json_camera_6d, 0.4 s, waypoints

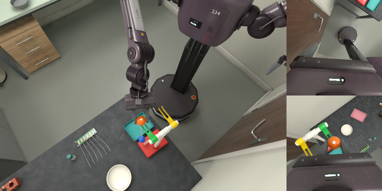R -8 104 735, 5 86 51, -99 10 -7, 40. L 534 -63 659, -2 41 91, -85 -49 20, 110. Camera 1202, 2 -41 -91
{"right": {"position": [-0.008, 0.104, 0.735], "rotation": [0.108, 0.507, -0.855, -0.993, 0.101, -0.065], "gripper": 0.040}, "left": {"position": [0.534, -0.063, 0.659], "rotation": [-0.526, 0.771, -0.358, -0.850, -0.489, 0.196], "gripper": 0.110}}

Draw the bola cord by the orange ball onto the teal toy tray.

{"right": {"position": [-0.042, 0.072, 0.750], "rotation": [0.107, 0.508, -0.855, -0.993, 0.101, -0.065], "gripper": 0.030}, "left": {"position": [0.534, -0.062, 0.659], "rotation": [-0.526, 0.772, -0.358, -0.850, -0.489, 0.196], "gripper": 0.110}}
